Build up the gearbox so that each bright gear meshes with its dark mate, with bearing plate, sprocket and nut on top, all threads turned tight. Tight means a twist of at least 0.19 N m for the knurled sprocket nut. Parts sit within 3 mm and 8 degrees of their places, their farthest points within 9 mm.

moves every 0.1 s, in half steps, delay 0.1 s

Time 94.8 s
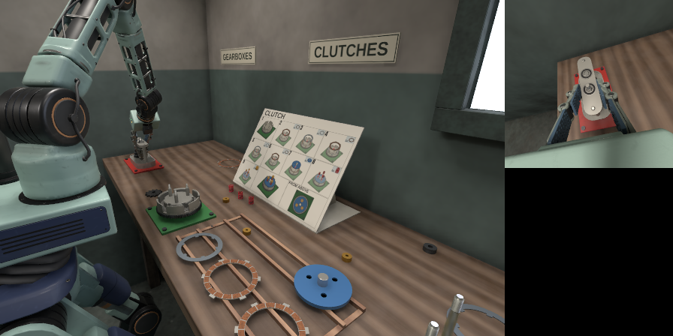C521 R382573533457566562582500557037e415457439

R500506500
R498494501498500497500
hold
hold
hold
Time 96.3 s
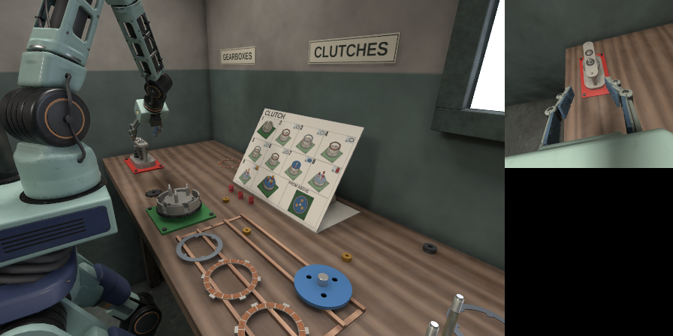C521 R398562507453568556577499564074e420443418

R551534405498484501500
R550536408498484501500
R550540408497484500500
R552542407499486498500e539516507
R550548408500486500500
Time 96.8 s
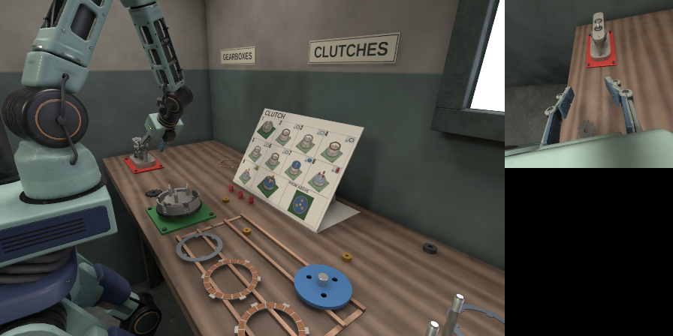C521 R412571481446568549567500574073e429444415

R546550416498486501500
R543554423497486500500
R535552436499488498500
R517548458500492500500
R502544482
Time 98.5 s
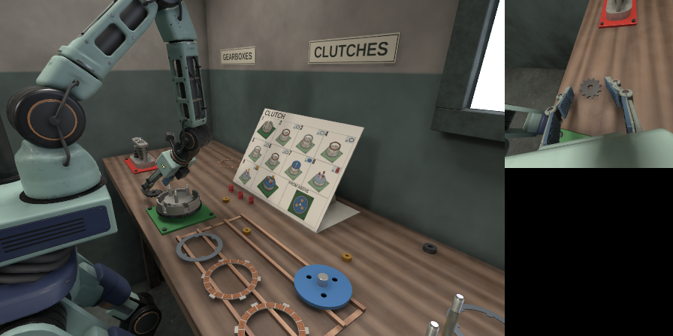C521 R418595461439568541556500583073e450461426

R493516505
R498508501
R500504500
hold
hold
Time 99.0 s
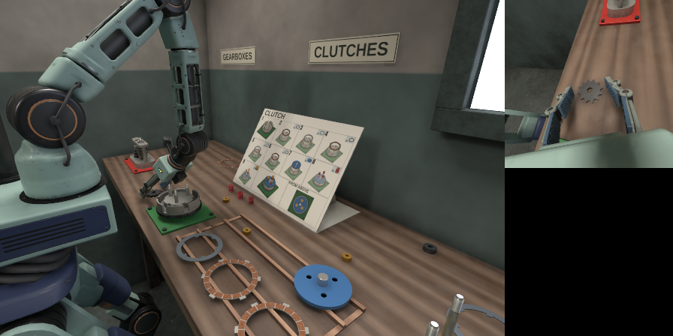C521 R417598462440568541556500583073e451463427

R500500500500500500473
hold
hold
hold
hold
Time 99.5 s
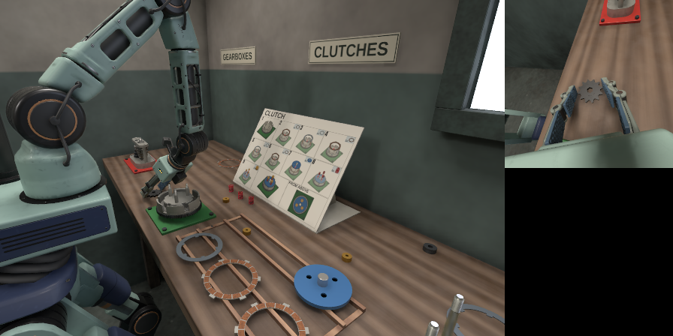C521 R417598462440568541556500583057e451463427

hold
hold
hold
R500484500
R499466506
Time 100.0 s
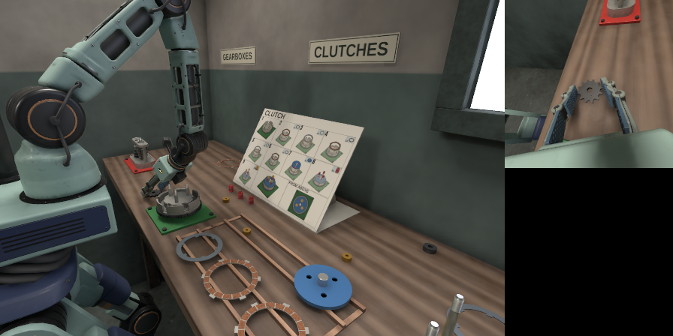C521 R417598462440568541556499583056e451463427

R491446521
R480432541500498500500
R471428560500494500500
R464430574501494502500
R460438585501494502500
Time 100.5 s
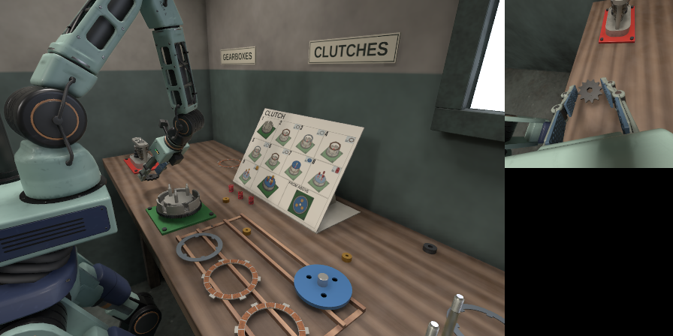C521 R413583470439569540555500584056e439451422

R459444588501494502500
R459450590501494502500
R455452593501494502500e462500519
R457456592500494500500
R454460594502494499500
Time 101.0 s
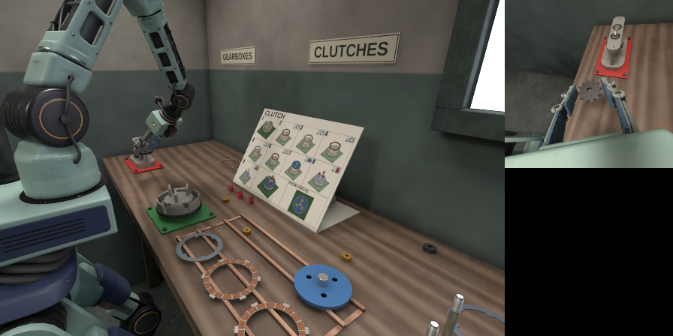C521 R402568494436568535549500587056e427448424

R453470597503494500500
R454482598501496502500
R456496600501496502500
R455508593
R462512578503500500500
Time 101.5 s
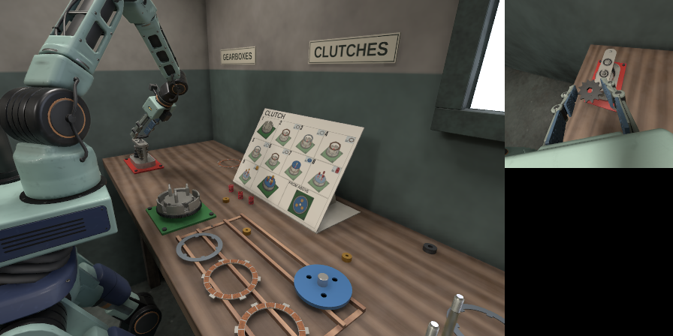C521 R388562523434569530543501590056e420457439

R473512558
R487508536
R494504519
R500502507
hold
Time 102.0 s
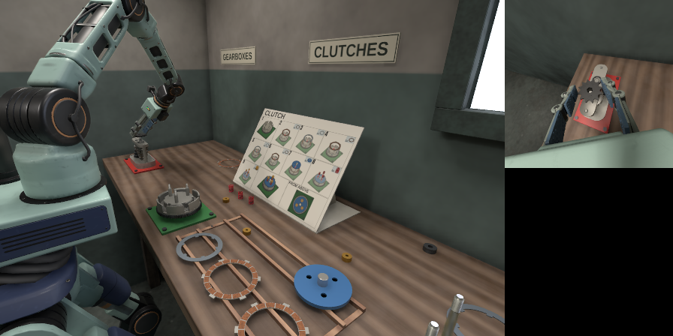C521 R383564534434568531543500590056e419462444

hold
hold
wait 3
R499502498
R499506498
R499508498
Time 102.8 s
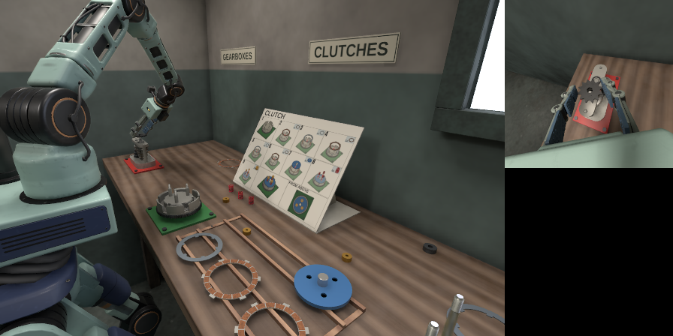C521 R383565534434568531543500590056e419463444

R500510497
R500510497
R500510500
R500510500
R500512500
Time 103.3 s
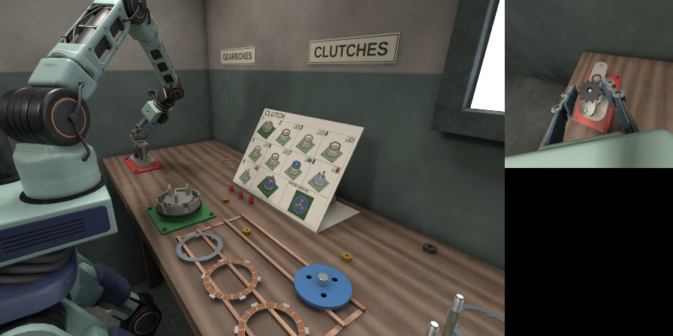C521 R383568534434568531543500590056e420464445

R500510500
R500510500
R500510500
R500510500
R500510500
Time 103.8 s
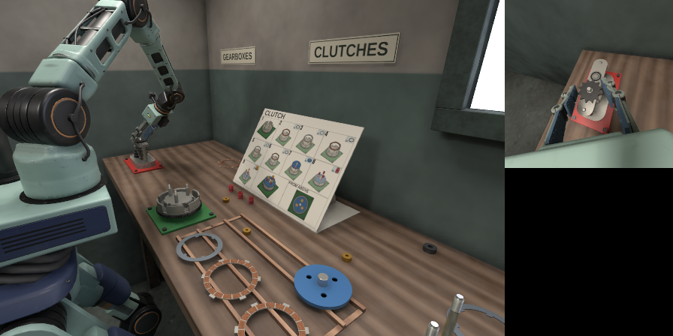C521 R383571534434568531543500590056e420465446

R500510500
R500512500
R500500500
hold
hold
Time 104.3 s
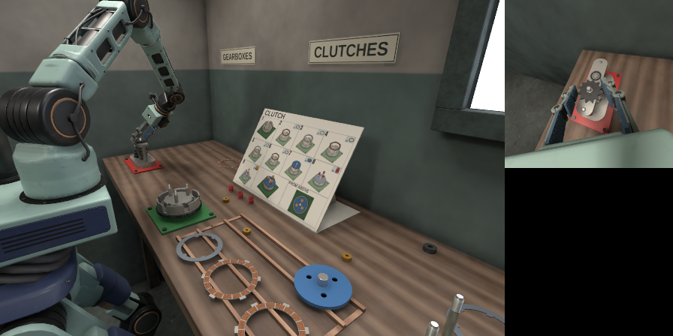C521 R383571534434568531543500590056e421466446

hold
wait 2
R498500501500490500500
R498500501500482500500
R501500502498486501500
R500500500
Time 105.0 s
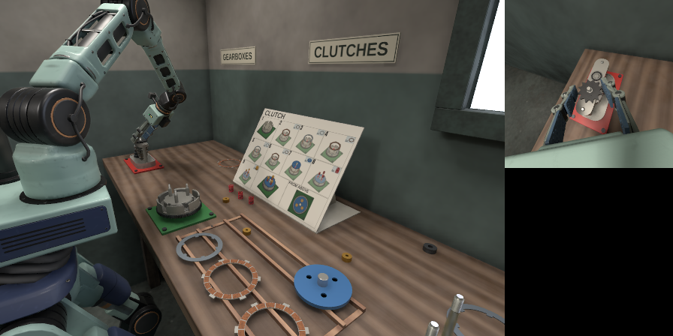C521 R383571534432569527537500593056e420468448

hold
hold
R500500500500500500512
hold
hold
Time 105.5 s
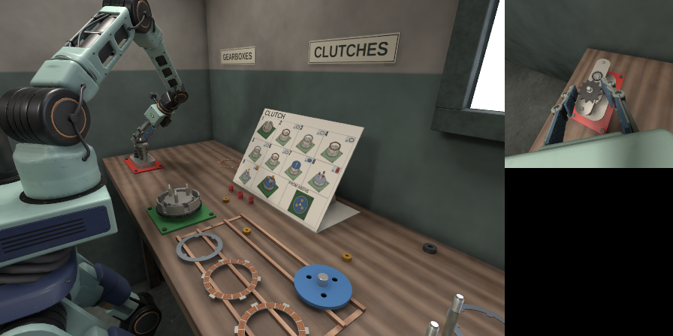C521 R383571534431568525535500594060e421469449

hold
hold
hold
R508488497500504500500
R520474491500506500500
R538452478502510499500
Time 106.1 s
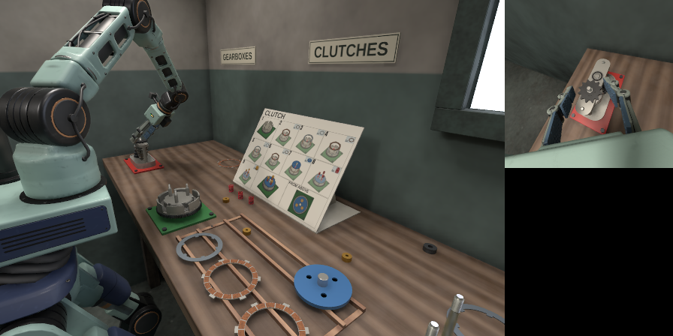C521 R383570534432568526536501593068e421468448

R550438467502514499476
R553440447500518500500
R555452429499520498500
R554462417498520497500
R552466411498518497500
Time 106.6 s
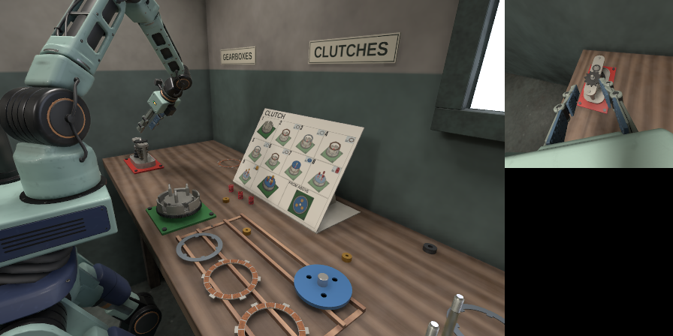C521 R396556522437569536549499587044e423452432

R551468413497518500500
R551468413497518500500
R552466411496518498500
R552466411496518498500
R552470411497520500500
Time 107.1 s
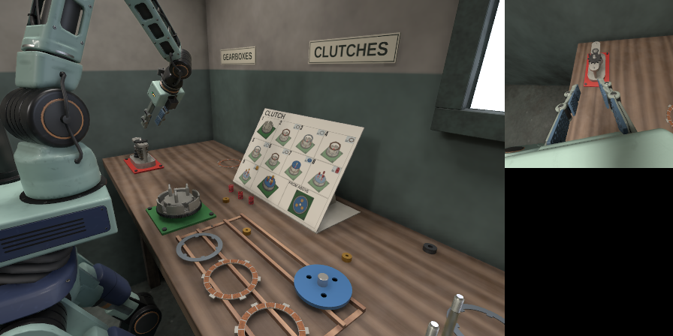C521 R410547498446570547565499576044e419438408

R556472414497520500500
R560474416496520498500
R566478417496522498500
R569482417496524498500
R572488422494526499500
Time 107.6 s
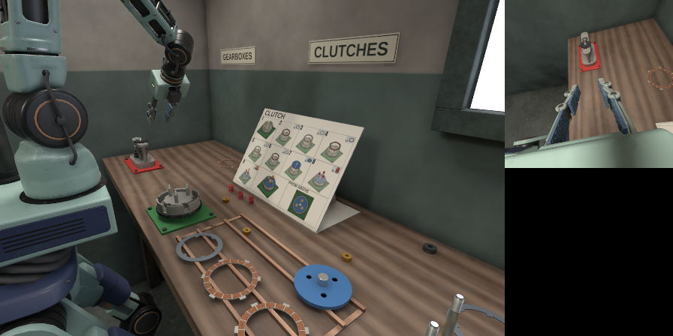C521 R428538472459572557580499559044e408432382

R576492424494528499500
R582496425494528499500
R584498428493530497500
R586504434493530497500
R589508435494532499500
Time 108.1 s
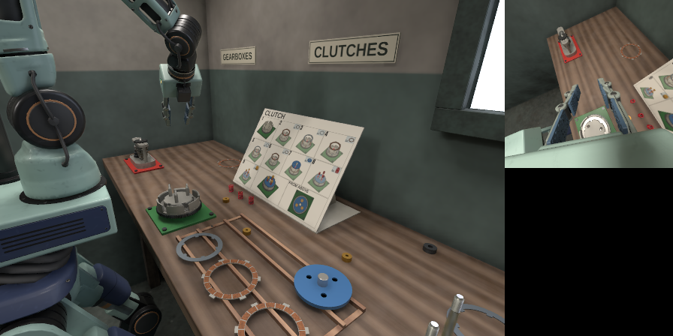C521 R447537453474574562592500538044e404432375

R593512437494532499500
R592514440494532499500
R595516440494534499500
R596516442494534499500
R592516443494534499500
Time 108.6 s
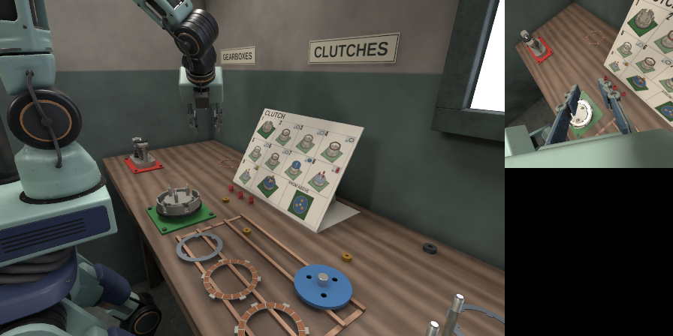C521 R471540436494576564600501508044e408432377

R593516441494534499500
R592518443494532499500
R594520446494532499500
R592522447494530499500
R592524450496530501500e557514528
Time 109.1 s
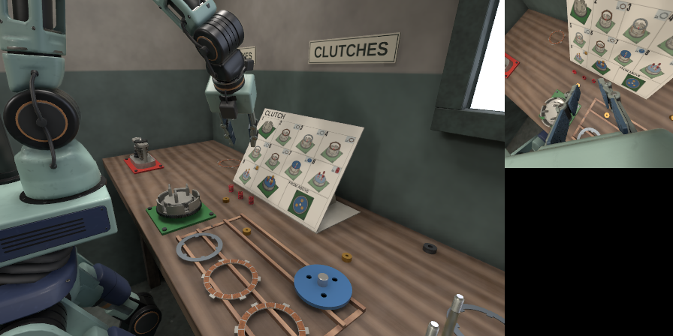C521 R496544420513579560598501478044e419433382

R593526449497530500500e564518531
R594528453497526500500
R595532455497526500500
R596534456496526501500
R596536459496524501500
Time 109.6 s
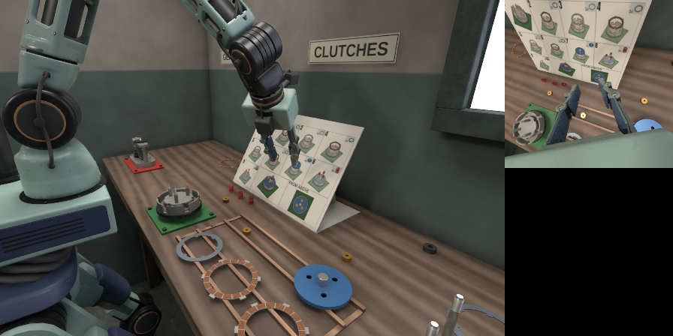C521 R522552406526581552589501454044e438439389

R596538462497522500500
R592542464497520500500
R592542467497520500500
R593542469499518498500
R596544469499518498500
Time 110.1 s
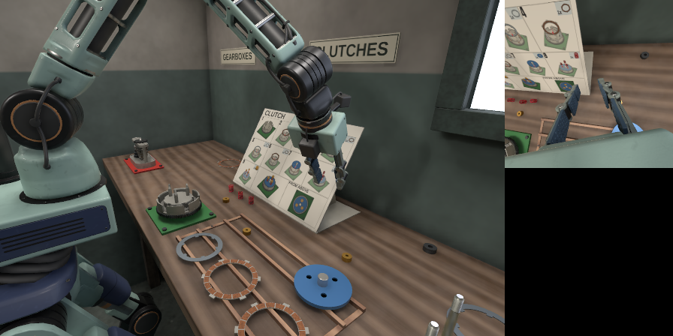C521 R547563395534583544578501437044e458452393

R596544469499518498500
R596544469497520500500
R593544469497520500500
R593544469499518498500
R595544467499518498500
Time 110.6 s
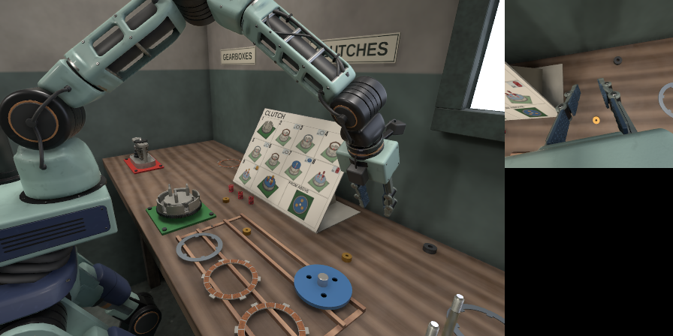C521 R573575386540584536566501425044e476470392

R591544470500518500500
R586542473500516500500
R566540485499512498500
R547536496
R527524503
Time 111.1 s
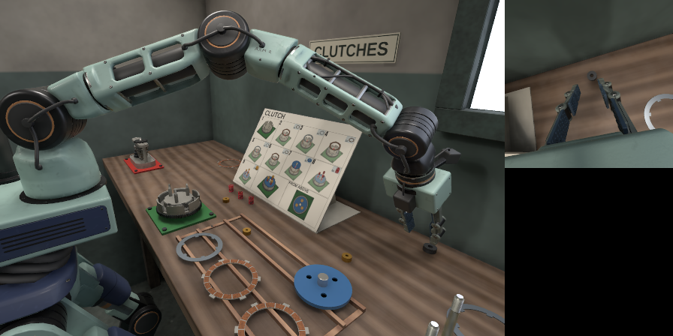C521 R597588378543585529555501416044e490497386

R513516505500502497500
hold
hold
hold
hold
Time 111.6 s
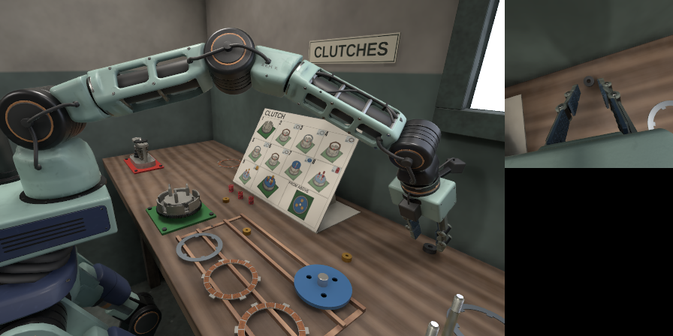C521 R599591379545585529554500416044e491499386

hold
R509508506
R518516512498500501500
R522526514
R522524514
R515520507
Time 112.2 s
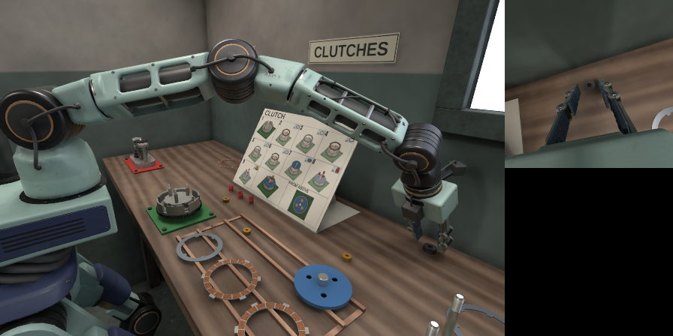C521 R602594381544585528554500416044e492505386

R507514503
R503508500
R503504500
R500502500
hold
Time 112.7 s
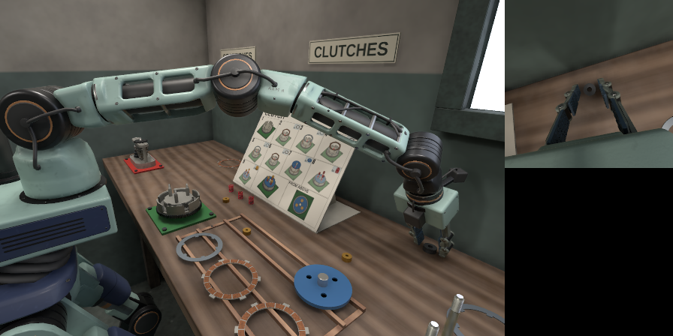C521 R605597382544585528554500416044e493510384

hold
R500500500500500500473
hold
hold
hold
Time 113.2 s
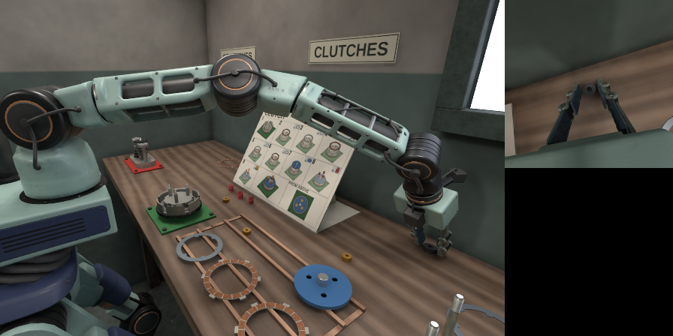C521 R604598382544585528554500416028e493510385

hold
hold
hold
hold
R500484500
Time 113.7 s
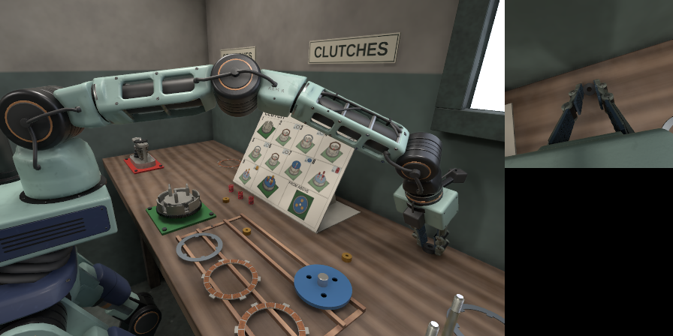C521 R604598382544585528554500416027e493510385

R498466497500498500500
R484454492500492500500e495466503
R470454482500484500500
R453456472500474500500
R438458461500468500500
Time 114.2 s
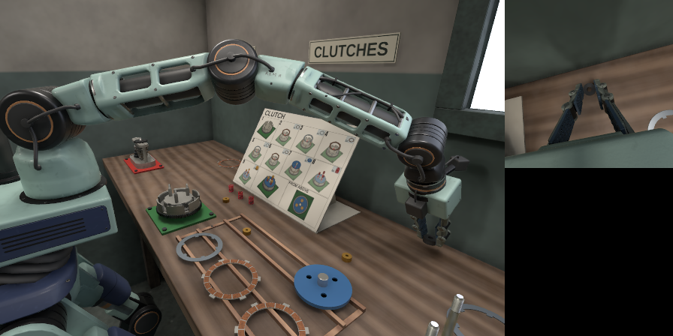C521 R601589380543585531559500419027e492502385

R431462458501464502500
R430462459501462502500
R426464469500462503500
R423466478500462503500
R418468495500460503500e481460494
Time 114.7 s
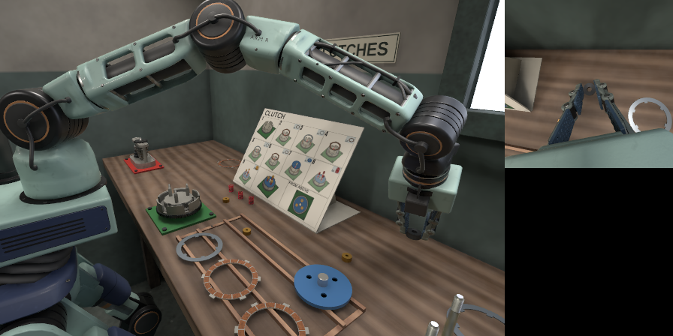C521 R581577370530585544583499445027e486485376

R412472511501460502500e479456508
R408476533501462502500
R410480549500464503500
R410484564500466503500
R413486571498468501500
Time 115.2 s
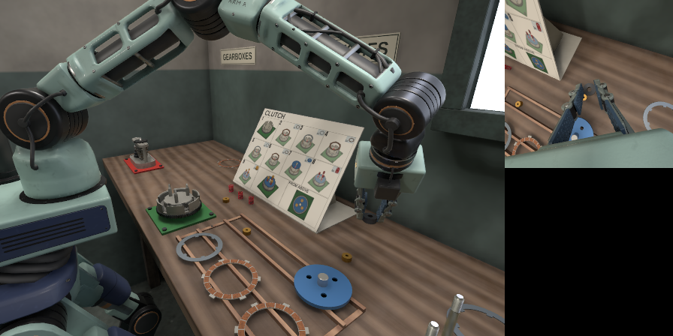C521 R560571375515585551596499473027e480474380

R417488576500470503500
R417488576500472503500
R418490575500472503500
R417490576501470502500
R419490577501470502500e458468534
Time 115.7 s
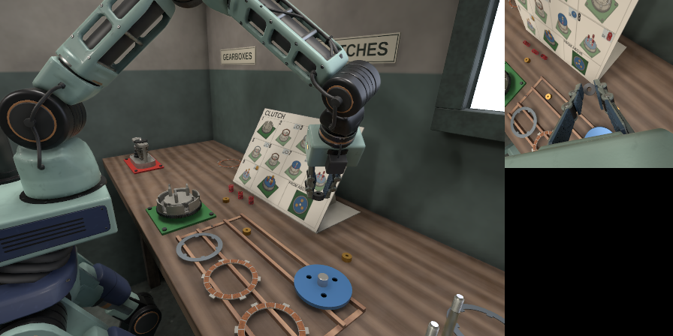C521 R535567397499585553600499502027e466458391

R418488575498472501500e457468536
R418488575498472501500e455470530
R417488576501472502500
R418490575501472502500
R419490572501472502500
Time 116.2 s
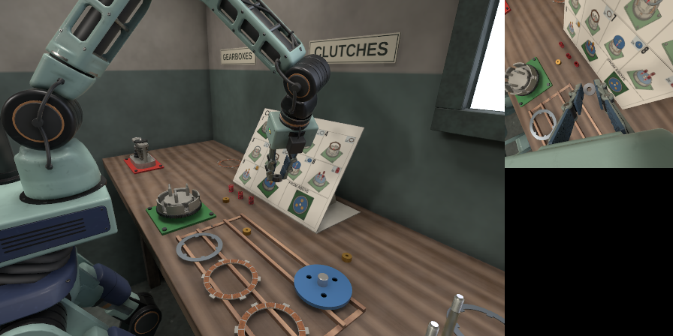C521 R514565416487585551597499526027e456451397

R418490575500472503500
R420492574498472501500
R418494575500472500500
R417492576501472502500
R417492573501472502500
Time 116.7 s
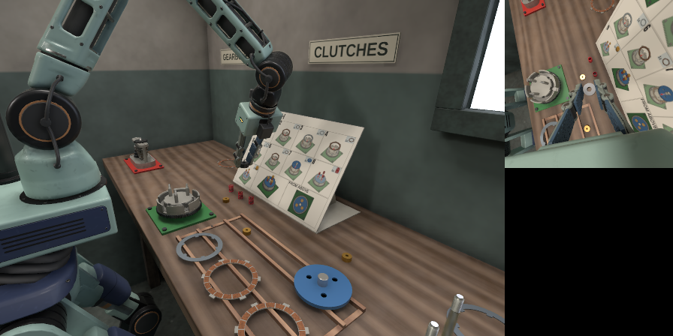C521 R490562439473585545585500553027e442444403

R417494573500472500500
R420494574500472500500
R418496575501472502500
R422496573501474502500
R417496573501474502500
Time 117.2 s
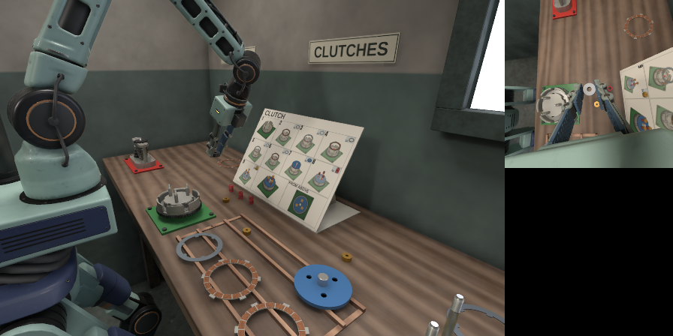C521 R470561457463585536570500571027e436443407

R417498573500472500500
R420500574502472499500e478506535
R420498574503474500500
R418498575501474502500
R420500574501474502500
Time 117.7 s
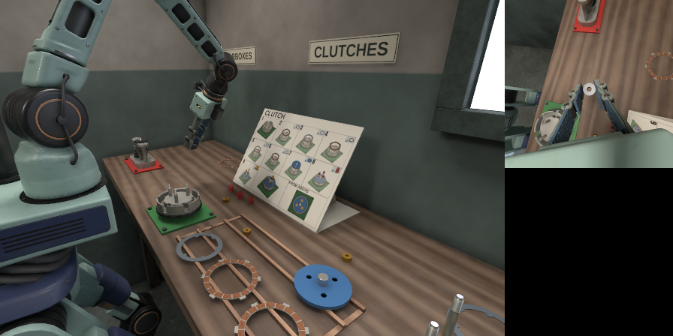C521 R448561478455585526549500587027e430444415

R420500574501474502500
R419500572500472500500
R417500573502472499500
R420500574503474500500
R418500575501474502500
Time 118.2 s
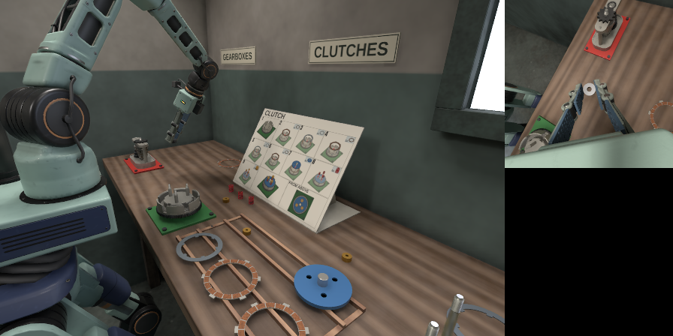C521 R426561498450585512525501597027e426450427

R420500574501474502500
R417500573501474502500
R417500573503474500500
R419504572503476500500
R418508568501482502500
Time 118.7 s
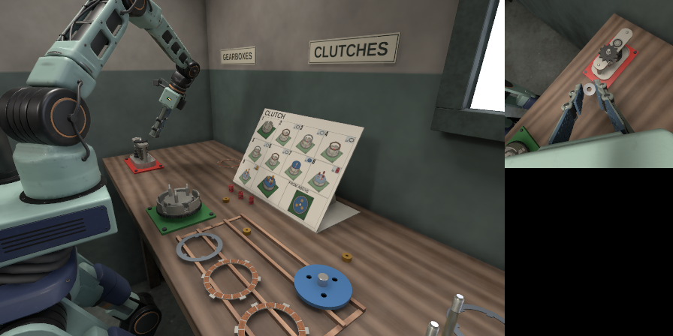C521 R401561520448585498497501600027e418465447

R419512562501488502500
R433512550503494500500
R451510537
R470506524
R484504512
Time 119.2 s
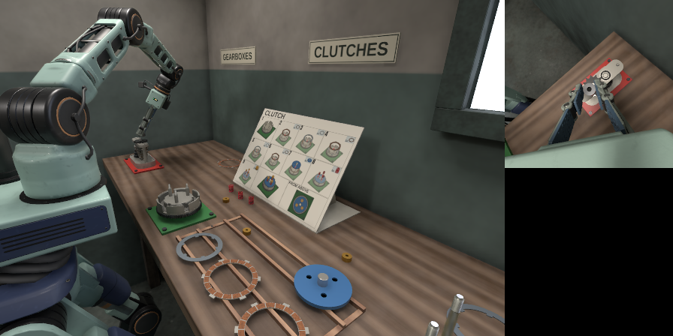C521 R384563534448585494488500599027e412476455

R493500505500500500500
hold
hold
hold
hold
hold
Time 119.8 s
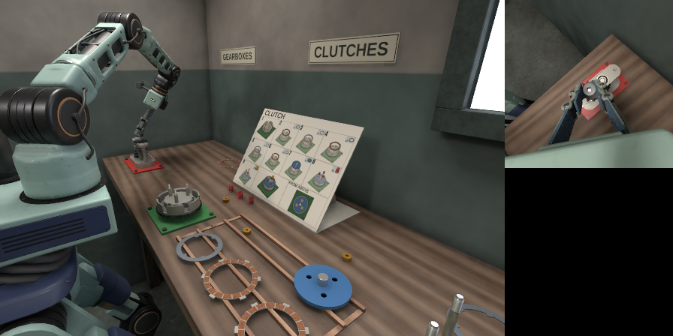C521 R382564535448585494488500599027e411478456

hold
R500502497
R500506497
R500508497
R500510500
R500510500
R500510500
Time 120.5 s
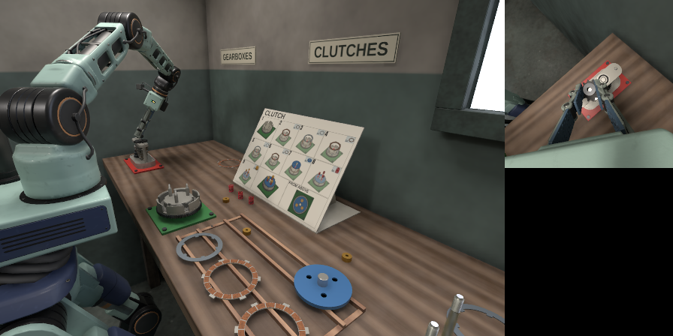C521 R382566535448585494488500599027e412478457

R500508500
R500508500e494502502
R500510500e494504502
R500500500e502500499
hold
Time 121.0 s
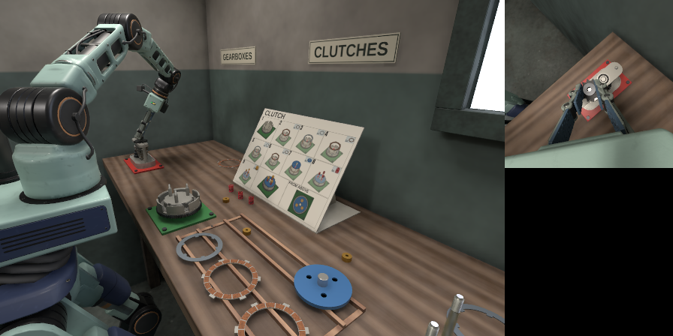C521 R382567535448585494488500599027e411479457

hold
hold
hold
hold
R500500500500500500517
hold
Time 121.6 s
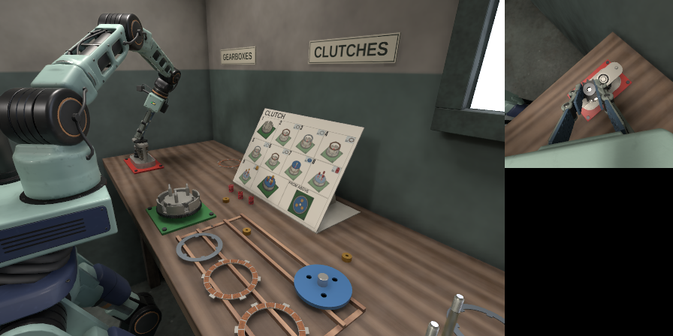C521 R382567535448585494488500599027e411479457

hold
hold
hold
R500500500500500497500
R500500500502500489500
R497498500502500479500
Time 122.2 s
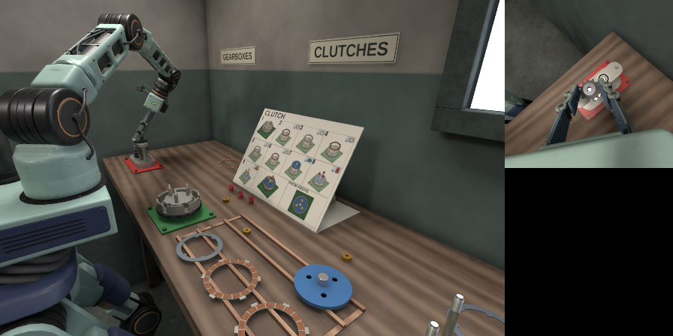C521 R382567535448585494488500599044e411478457

R498498497504500470500
R497498500505500465500
R497496500505500462500
R497498500505500462500
R497500500505500465500
